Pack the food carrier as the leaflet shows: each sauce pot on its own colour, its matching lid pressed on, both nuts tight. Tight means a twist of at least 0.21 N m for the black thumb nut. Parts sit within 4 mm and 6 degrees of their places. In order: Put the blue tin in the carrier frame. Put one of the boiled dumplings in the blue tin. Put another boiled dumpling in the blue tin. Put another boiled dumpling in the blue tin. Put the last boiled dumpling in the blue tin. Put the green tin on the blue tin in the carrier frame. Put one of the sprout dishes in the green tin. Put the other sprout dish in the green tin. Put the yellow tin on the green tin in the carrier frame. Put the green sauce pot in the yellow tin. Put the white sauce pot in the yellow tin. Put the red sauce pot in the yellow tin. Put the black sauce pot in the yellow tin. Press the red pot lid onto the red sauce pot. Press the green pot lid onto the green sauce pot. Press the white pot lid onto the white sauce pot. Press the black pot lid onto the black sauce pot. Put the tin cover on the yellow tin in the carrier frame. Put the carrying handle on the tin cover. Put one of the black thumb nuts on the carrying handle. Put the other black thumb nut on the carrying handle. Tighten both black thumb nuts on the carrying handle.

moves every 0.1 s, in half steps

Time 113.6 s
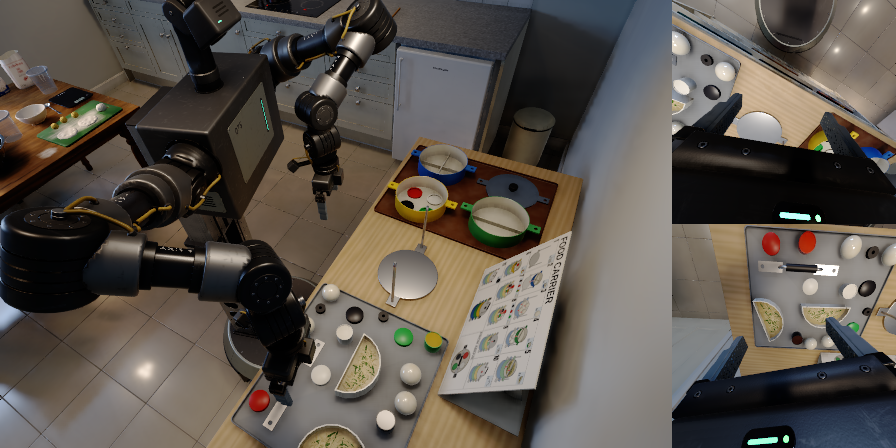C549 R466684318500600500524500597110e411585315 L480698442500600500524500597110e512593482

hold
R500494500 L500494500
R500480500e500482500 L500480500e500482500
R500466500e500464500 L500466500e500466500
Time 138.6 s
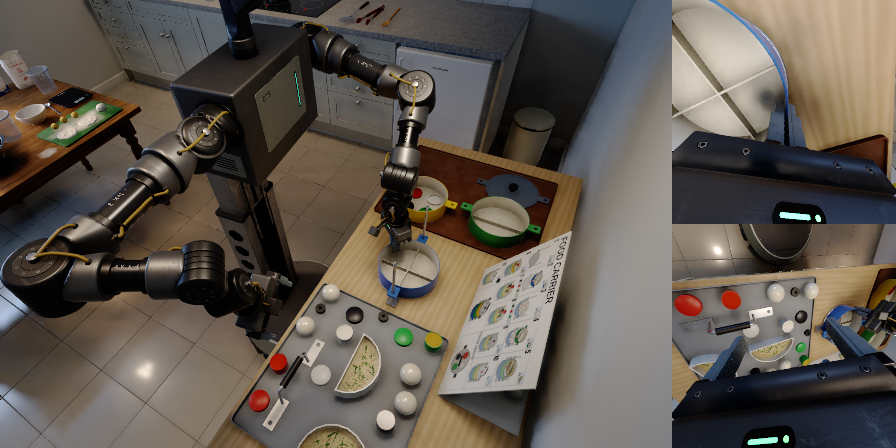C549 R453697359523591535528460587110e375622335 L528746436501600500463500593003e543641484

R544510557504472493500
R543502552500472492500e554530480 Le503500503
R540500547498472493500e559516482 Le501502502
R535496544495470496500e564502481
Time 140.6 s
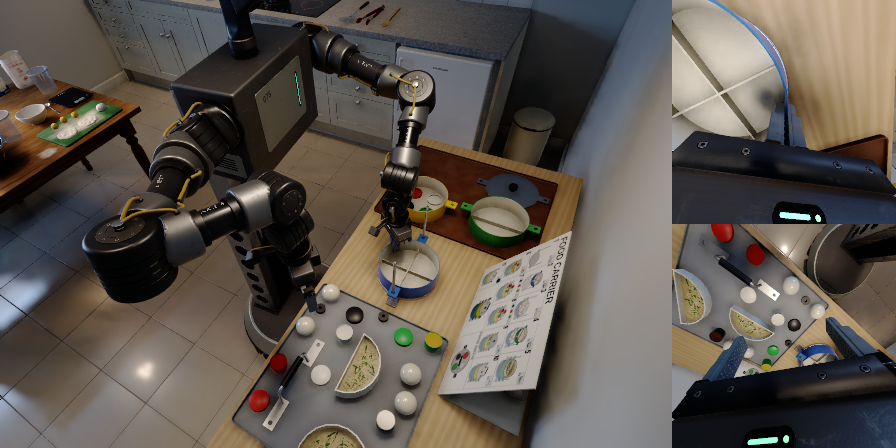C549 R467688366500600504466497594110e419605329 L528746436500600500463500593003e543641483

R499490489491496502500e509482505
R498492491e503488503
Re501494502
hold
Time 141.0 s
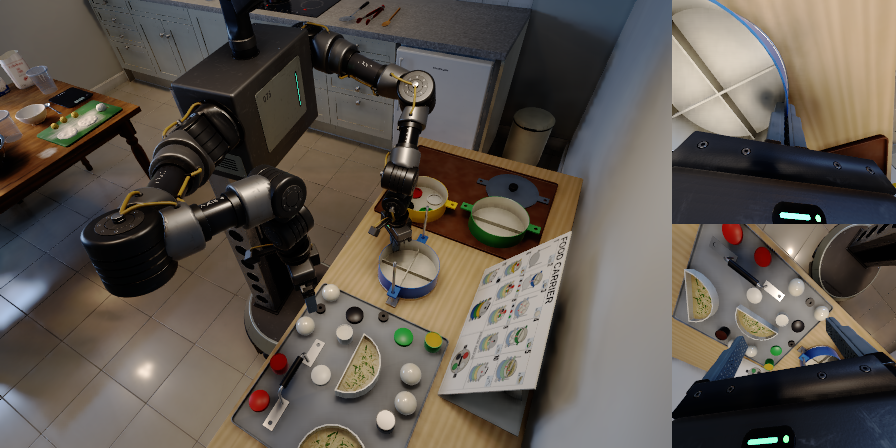C549 R467686365500600500464500593110e420602330 L528746436500600500463500593003e543641483

hold
hold
R502500501500500500460 L500502500500500500519
R500500500500500500460
R500500500500500500460
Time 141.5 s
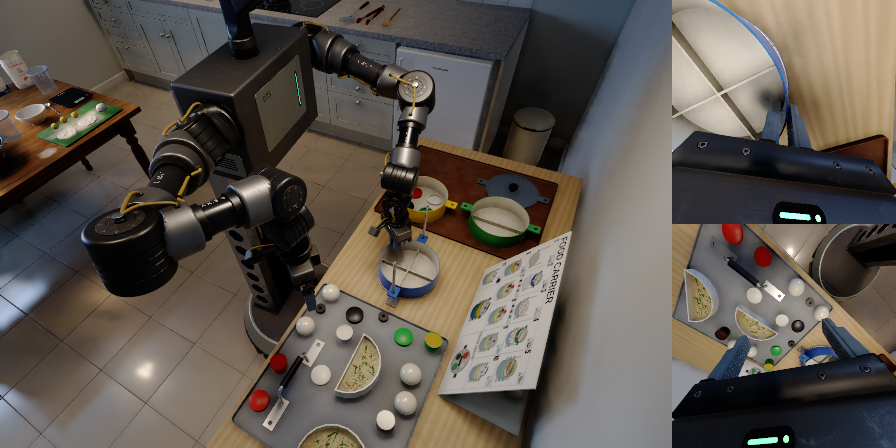C549 R467686365500600500464500593093e420602330 L528747436500600500463500593018e543641483

R500500500500500500469
hold
hold
R499502502 L499496502
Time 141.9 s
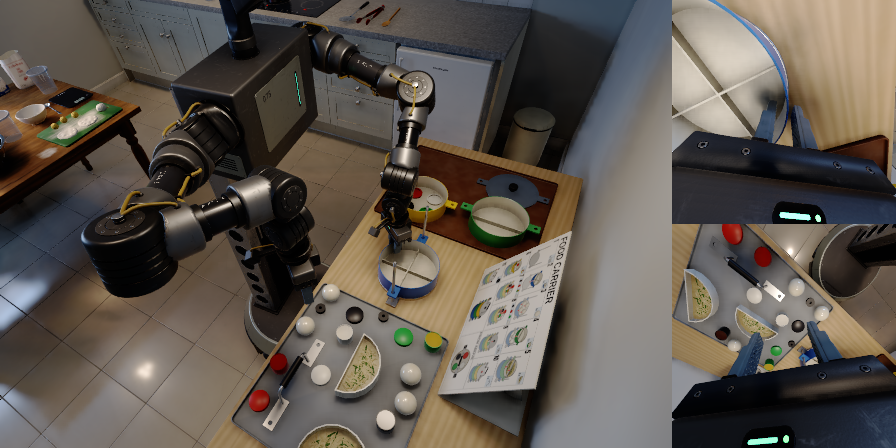C549 R467686365500600500464500593062e420602330 L528747436500600500463500593022e543641483

R497514503e504498501 L500486500
R494532507 L500468500
R490558512 L501444502
R487582515 L503422511
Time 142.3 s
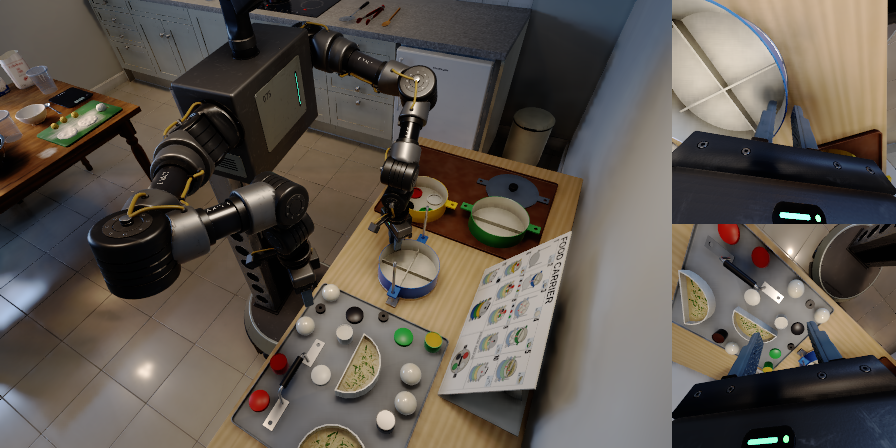C549 R466691365500600500464500593062e422604330 L528743437501600500463500593022e544637484

R484602518 L508408529499496502500
R484612520e537564496 L515404548501490502500
R481618523e534578498 L522408567502488501500
R483616522e526588497 L523416578502486501500
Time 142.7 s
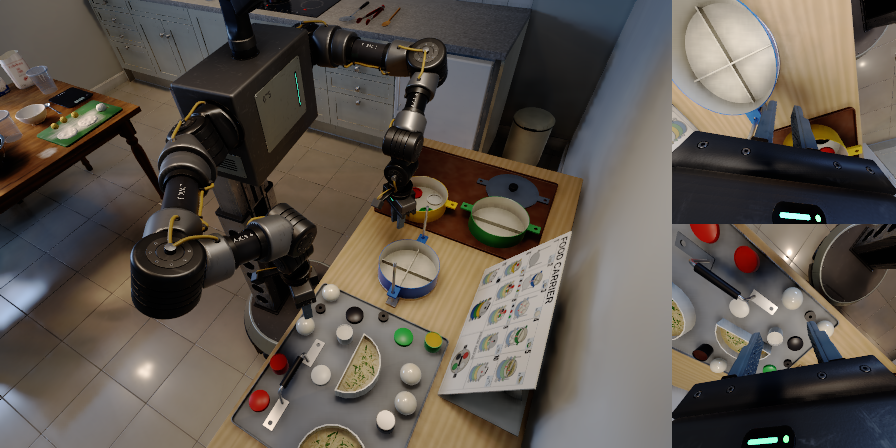C549 R463714369499600500464500593062e429617329 L530722445500600500458500591022e551623494

R483614522499500498500e513602500 L524418582500486500500
R484604518 L524418580500486500500
R485586514 L526418583502486501500
R491562508 L524420582501486502500
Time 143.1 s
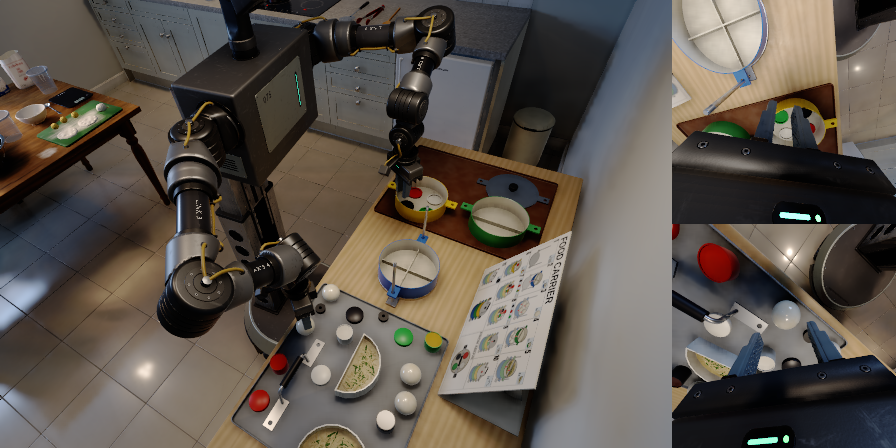C549 R459735373500600500464500593062e431635329 L535706461501600499450501586022e557610511

R496538505 L526424587501484502500
R499520502 L528430590502484501500
R501508502 L530438596502482501500
L531446601500482500500e493450615
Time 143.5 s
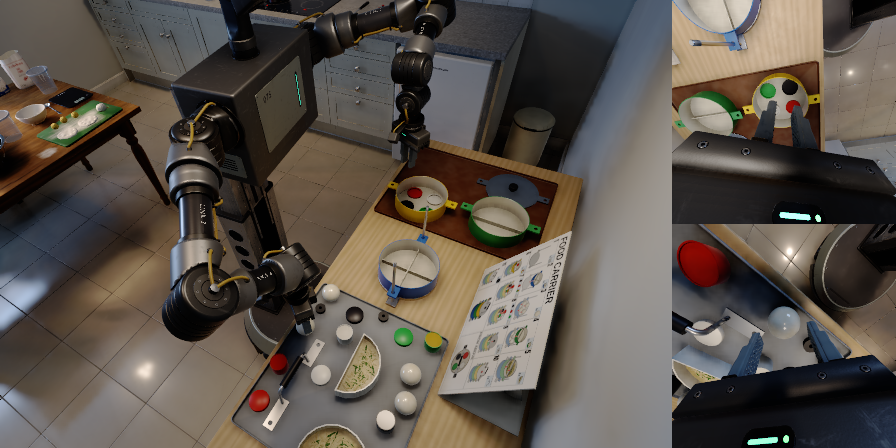C549 R459741374500600500464500593062e431639329 L540692478500600500441500581022e559600531

R500500500 L532458605500482500500e484446616
L532468610502482501500e481460615
L532480612501480502500e479486621
L534490610502480501500e478504623
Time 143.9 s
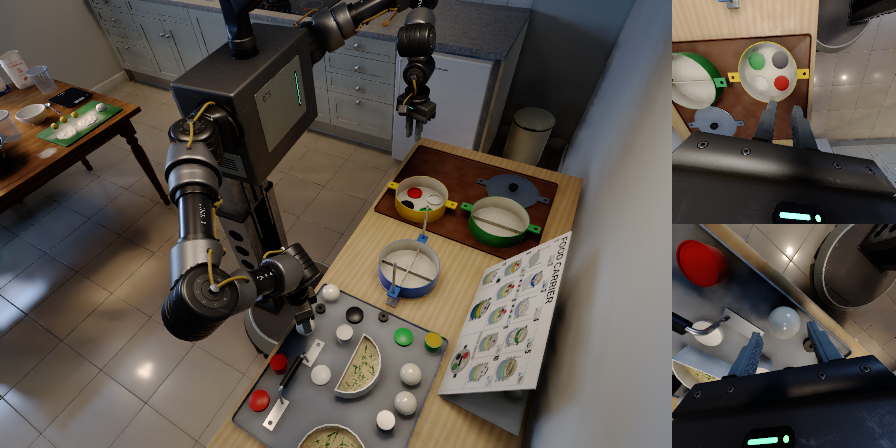C549 R459741374500600500464501593062e431639330 L547685499500600499431500572022e555593555

L536496613502480501500e473514619
L534498612502480501500e468518616
L531500607500482500500e461522610
L527502598500484500500e460520594
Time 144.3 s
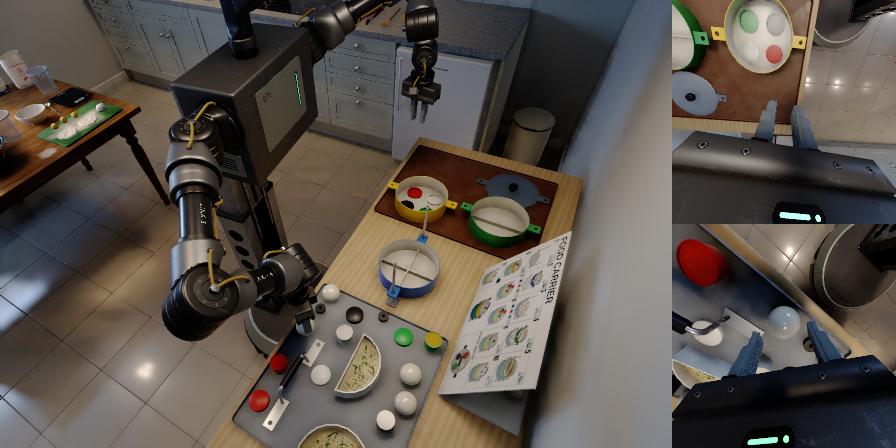C549 R459741374500600500464501593062e431639330 L553685521500600499422500562022e549596579

L523500578500486500500e466520571
L518498558502490499500
L513500535502494499500
L507500519
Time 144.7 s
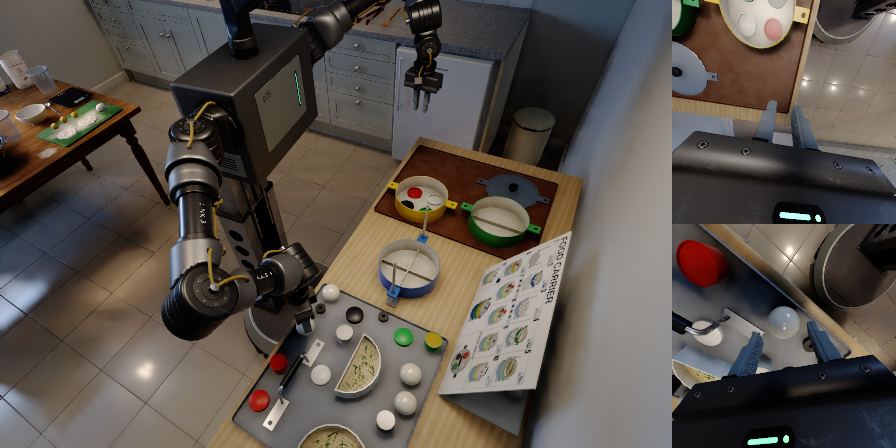C549 R459741374500600499464501593062e431639330 L557685534500600500417500556022e543600591

L503500505500498500500
hold
hold
R500512500
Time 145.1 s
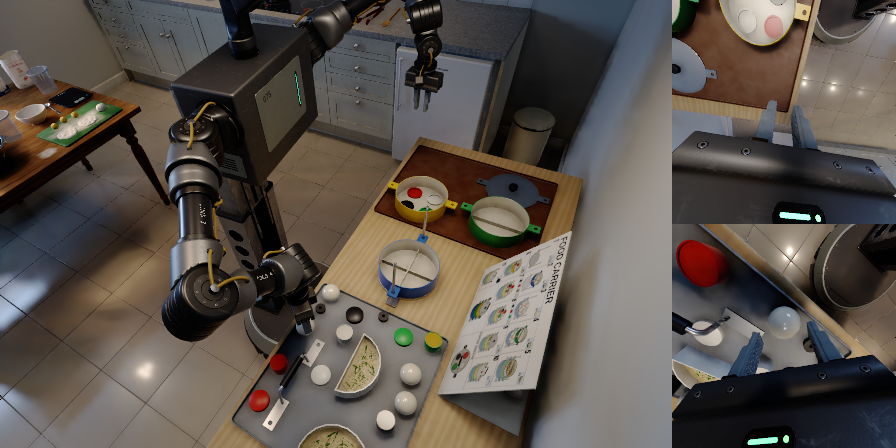C549 R459741374500600500464501593062e431639330 L558685535500600500417500556022e543600591

R500526500
R499540498
R501546498
R498538499
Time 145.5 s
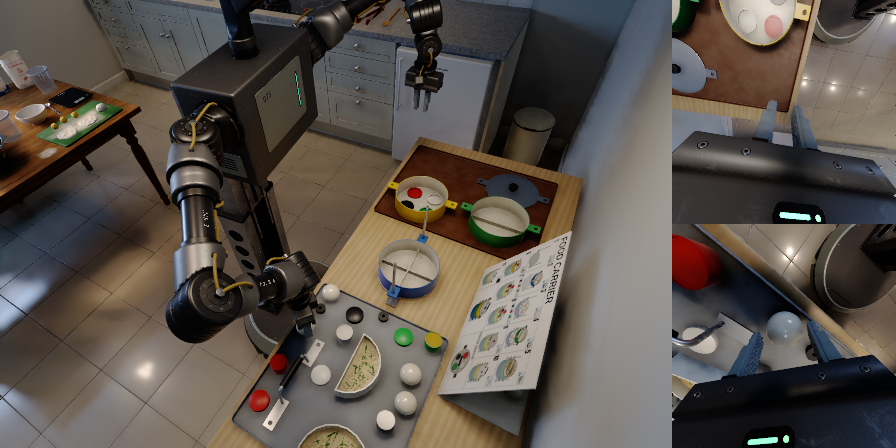C549 R459748373500600500464500593062e432643330 L558685535500600500417500556022e543600591

R499524502
R500510500500500500500
hold
R500500500
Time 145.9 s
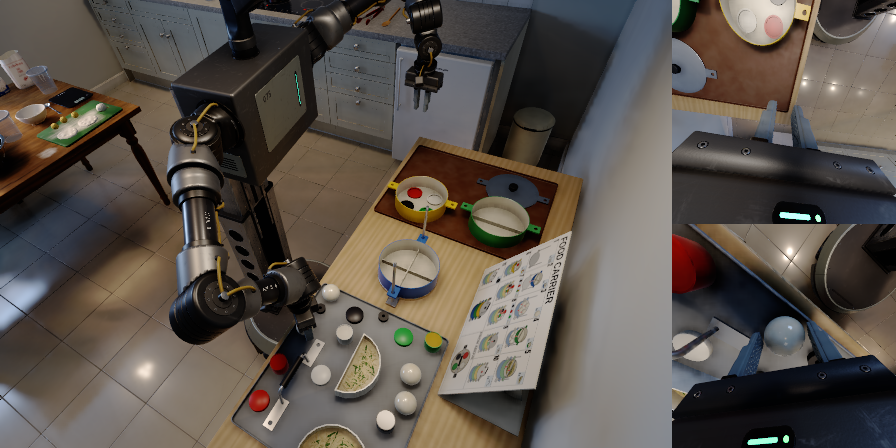C549 R459751374500600500464500593062e432645331 L558685535500600500417500556022e543600591

hold
hold
R500500500500500500479
hold
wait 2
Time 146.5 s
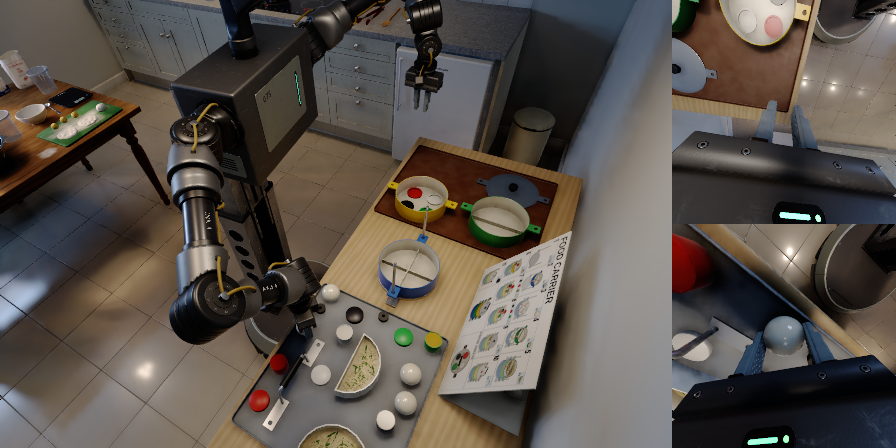C549 R459751374500600500464500593049e432645331 L558685535500600500417500556022e543600591

hold
hold
hold
hold
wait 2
